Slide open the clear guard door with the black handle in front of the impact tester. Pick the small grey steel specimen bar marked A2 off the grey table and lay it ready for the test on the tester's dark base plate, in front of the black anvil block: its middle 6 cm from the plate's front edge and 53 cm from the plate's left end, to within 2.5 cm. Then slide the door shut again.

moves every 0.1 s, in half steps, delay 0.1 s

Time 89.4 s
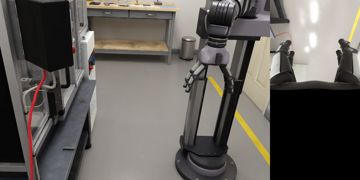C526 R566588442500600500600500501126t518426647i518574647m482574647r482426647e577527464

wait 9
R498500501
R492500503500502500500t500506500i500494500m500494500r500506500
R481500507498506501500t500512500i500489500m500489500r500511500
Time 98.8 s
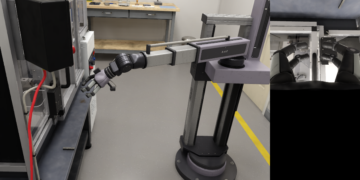C526 R440635521419558496505501400034t518475630i518525630m482525630r482475630e512600536

R457444499497506533500t500504499r500503499
R454448498497504530500t500502500r500501500
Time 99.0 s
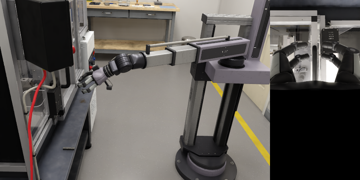C526 R435629521412548498503501400033t518476630i518524630m482524630r482476630e512600535

R451454500499502524500t500502500i500498499m500498499r500502499
R451460500499502522500t500504499i500494498m500494498r500506498
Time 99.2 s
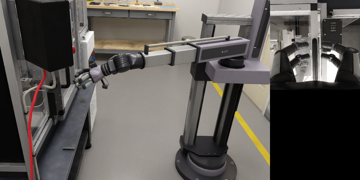C526 R430624521408540498502500400030t518477630i518523630m482523630r482477630e510600534

R455466500499502517500t500506498i500491496m500491496r500509496
R464474499500500514500t500500501i500499501m500499501r500501501
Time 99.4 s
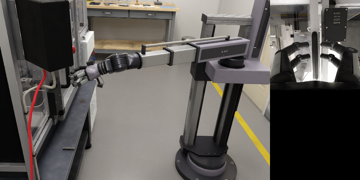C526 R425620521406533499501500400024t518480629i518520629m482520629r482480629e506600534

R474482500t500502502i500498503m500498503r500502503
R486490500499500506500i500498503m500498503r500497503
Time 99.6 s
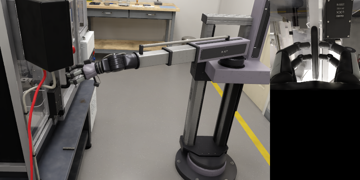C526 R422618521404529499501500400021t518481629i518518629m482518629r482482629e503600533

R493494500t500504501
R498496501501500502500t500500499i500499500m500499500r500501500
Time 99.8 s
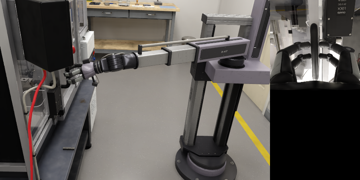C526 R420617521404528499501499400018t518482631i518517631m482517631r482482631e502600533

Rt500502498i500497498m500497498r500506498
Rt500504497i500493496m500494496r500510496
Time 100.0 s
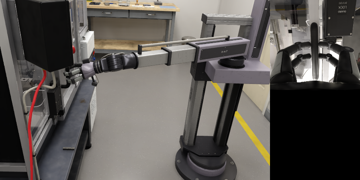C526 R420617521404528499501500400017t518483631i518516631m482516631r482481631e502600533

Rt500506497i500490495m500491495r500511495
hold
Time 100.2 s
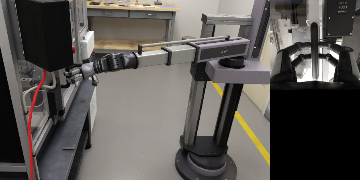C526 R420616521404527499501500400014t518484629i518514629m482514629r482485630e502600533

Ri500492496r500508496
hold
R501500502
R502500511
R502500525
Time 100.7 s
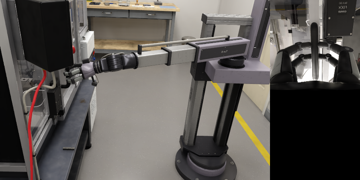C526 R420617521404528499501500400014t518485629i518514629m482514629r482486630e502600533

R500500549
R500500571
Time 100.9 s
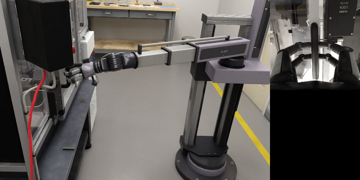C526 R420617523404528499502500400014t518485629i518515629m482514629r482486630e502599535

R500500594
R500500609
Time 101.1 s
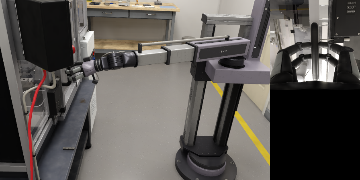C526 R420617529404528499501500400014t518485629i518515629m482514629r482486629e502600541

R499500619
R501500618
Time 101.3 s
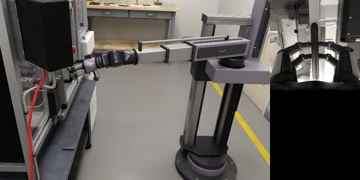C526 R420617540404528499502500400014t518485629i518515629m482514629r482486629e502600550

R501500618
R500500620
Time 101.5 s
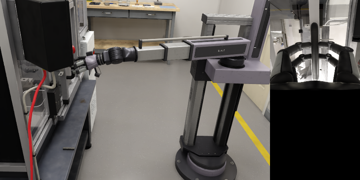C526 R420617551404528498502500400014t518485629i518515630m482514629r482486629e503600560

R499500619
R501500618
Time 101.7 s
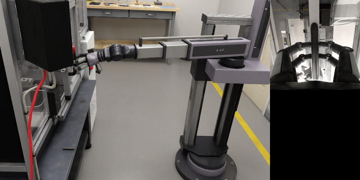C526 R420617563404528498502500400014t518485629i518515630m482514629r482486629e503600571

R500500613
R499500604
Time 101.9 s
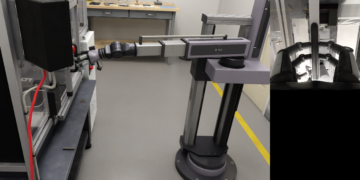C526 R419617575404528498502500400014t518485629i518515630m482514629r482486629e503600581

R500500587
R500500568
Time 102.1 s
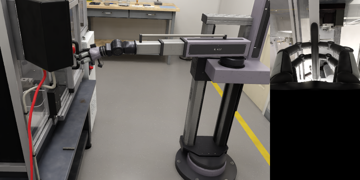C526 R419617585404528498502500400014t518485629i518515629m482514629r482486629e503600590

R500500545
R502500525
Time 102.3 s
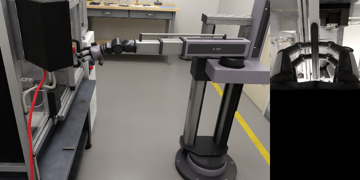C526 R419617592404528499502500400014t518485629i518515629m482514629r482486629e503600596

hold
hold
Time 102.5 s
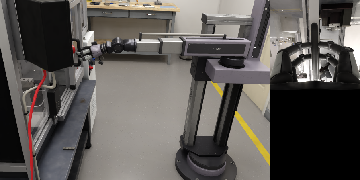C526 R419617595404528499502500400014t518485629i518515629m482514629r482486629e503600598

hold
R502500503t500503499i500493497m500494497r500505497
Rt500501499i500498499m500498499r500502499
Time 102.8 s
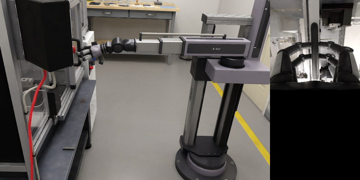C526 R419617595404528499501500400014t518485629i518515630m482514629r482486629e503600598

R505500504t500499500i500501500m500501500r500499500
R507500503t500498500m500501500r500499500
R513504501499500498500t500498500i500502500m500501500r500498500
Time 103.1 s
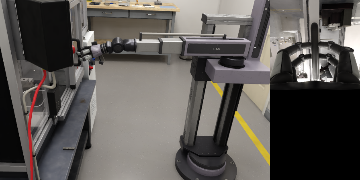C526 R419617595404528499501500400015t518485629i518516630m482515630r482485630e504600598

R519508500500500496500t500497500i500502500m500501499r500498500
R533518496501500490500t500494500i500506500m500505499r500494500
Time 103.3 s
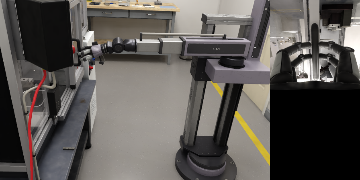C526 R420617595404528499501500400017t518483629i518516630m482517630r482484630e504600598

R542528488500500486500t500494501i500506500m500507500r500493500
R550538474500500481500t500495501
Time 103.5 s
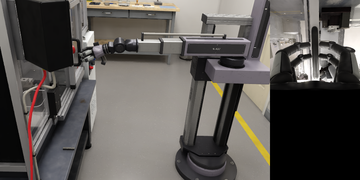C526 R422618595405530499501500400020t518482629i518518630m482517630r482483630e507600598

R551546456501500476500
R544552435501500471500t500499501i500502501
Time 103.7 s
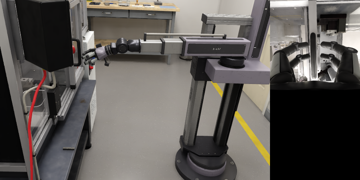C526 R429623593407537499501500400029t518477630i518522630m482523630r482478630e511600596

R533552420501500471500t500502501i500499501m500498501r500501501
R521546409500500474500
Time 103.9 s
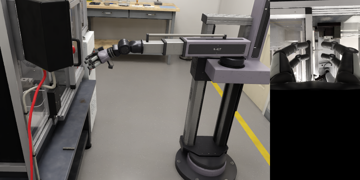C526 R434628587411546499501500400031t518476630i518523630m482524630r482477630e513600591

R512542403500500477500
R506536400501500478500
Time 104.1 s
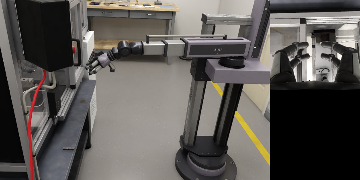C526 R436632580415553499501500400030t518477631i518523631m482523630r482477631e513600583

R500534394501500478500
R498532395500500481500
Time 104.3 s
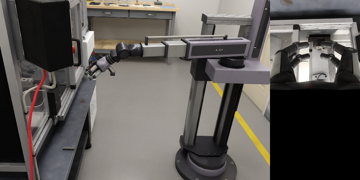C526 R437637567420561499501500400028t518478631i518522631m482522631r482478631e510600573

R495530394500500481500
R497528393500498481500
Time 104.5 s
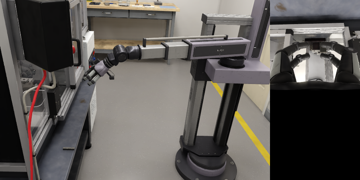C526 R437640556425566500501500400028t518478631i518522631m482522631r482478631e507600564

R497526393499498479500
R498526395499500479500
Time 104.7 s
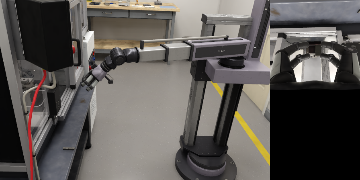C526 R437643545429571500501501400028t518478631i518522631m482522631r482478631e504600554

R498524395500500481500
R498524395500500481500
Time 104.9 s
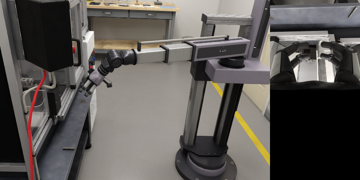C526 R437646534435576500501500400028t518478631i518522631m482522631r482478631e500599544

R497524393500500481500
R494520395499500484500
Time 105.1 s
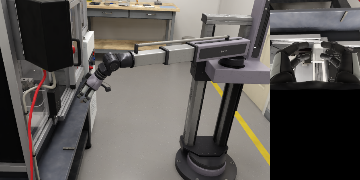C526 R437648523440580500501500400028t518478631i518522631m482522631r482478631e496599534

R491516399499500487500
R487514400500500488500
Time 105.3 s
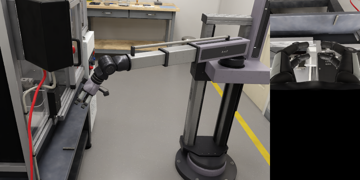C526 R436651512445583500501500400028t518478631i518522631m482522631r482478631e492599524

R482510407499498491500
R480506416
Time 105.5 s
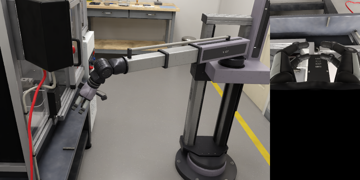C526 R435652501448586500500500400028t518478631i518522631m482522631r482478631e489599514

R483502435
R487500456500500500500
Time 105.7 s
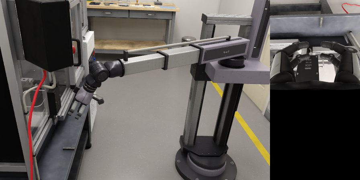C526 R433653494450587499501500400028t518478631i518522631m482522631r482478631e485600506

R492500472
R496500486
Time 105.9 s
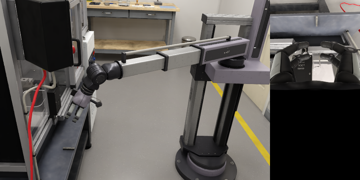C526 R432653487450587499501500400028t518478631i518522631m482522631r482478631e483600501

hold
hold
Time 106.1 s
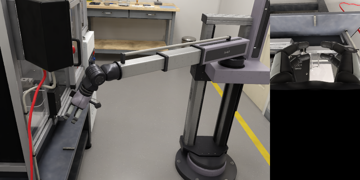C526 R431653486450587500501500400028t518478631i518522631m482522631r482478631e483600499

hold
R500502500
R500512500e499510498
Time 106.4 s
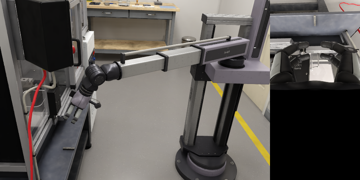C526 R431653485450587499501500400028t518478631i518522631m482522631r482478631e483600499

R500524500e499524498
R500538500e499536498
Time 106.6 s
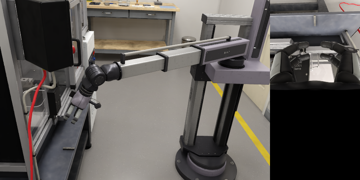C526 R431653485450587499501500400028t518478631i518522631m482522631r482478631e483600499

R500548500e496544498
R500558500e492546498
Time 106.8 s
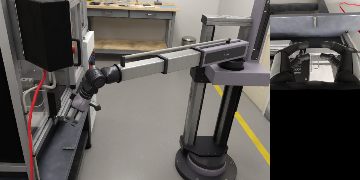C526 R431657485450587499501500400028t518478631i518522631m482522631r482478631e483604499

R500560500e490546499
R500556500e494546499
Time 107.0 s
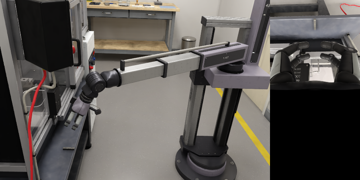C526 R431663485451587499501500400028t518478631i518522631m482522631r482478631e482609499

R500556500e497546499
R500558500e496546498
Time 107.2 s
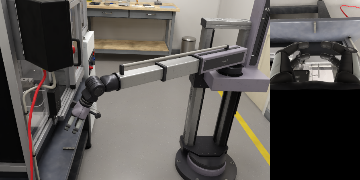C526 R431668485452587499501500400028t518478631i518522631m482522631r482478631e482614499

R500556500e497546499
R500556500e497546499
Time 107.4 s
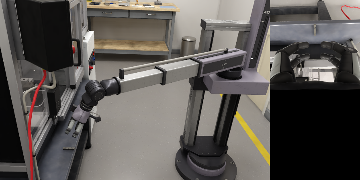C526 R431673485452588499501500400028t518478631i518522631m482522631r482478631e482619499

R500556500e499546498
R500554500e499546498
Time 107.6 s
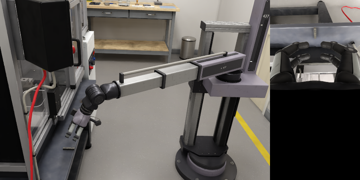C526 R431678485452588499501500400028t518478631i518522631m482522631r482478631e482624499

R500554500e499546498
R500554500e499546498
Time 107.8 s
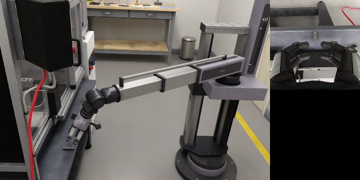C526 R431683485452588499501500400028t518478631i518522631m482522631r482478631e482629499

R500552500e500546500
R500542500e506546499
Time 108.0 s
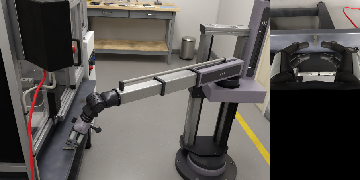C526 R431688485452587499501500400028t518478631i518522631m482522631r482478631e482634499

R502528499e506530499
hold
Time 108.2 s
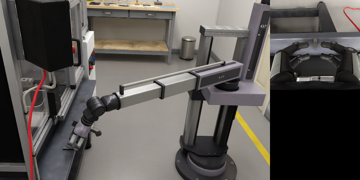C526 R431692486451587499501500400028t518478631i518522631m482522631r482478631e482639499

hold
R498498501i500499500m500499500r500501500
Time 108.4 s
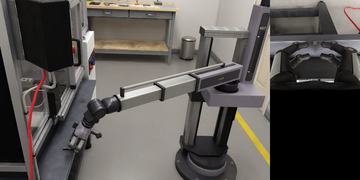C526 R431694485450587499501500400028t518478631i518522631m482522631r482478631e483641499

R496502500501500497500t500500499i500498499m500498499r500502499
R490504499501500494500t500502499i500495498m500495498r500505498
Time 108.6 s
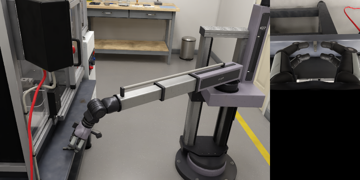C526 R431694485450587499501500400027t518478631i518522631m482522631r482478631e483641499

R480508498500500493500t500500499i500499499m500499499r500501499
R474510500500500488500t500503499i500496498m500496498r500505498
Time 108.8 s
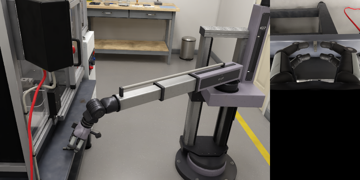C526 R430694485451587500501500400025t518479630i518520630m482520630r482480630e481641499

R471512499499500487500t500501501i500501501m500501501r500499501
R471510499500500488500t500501500i500498500m500498500r500502500
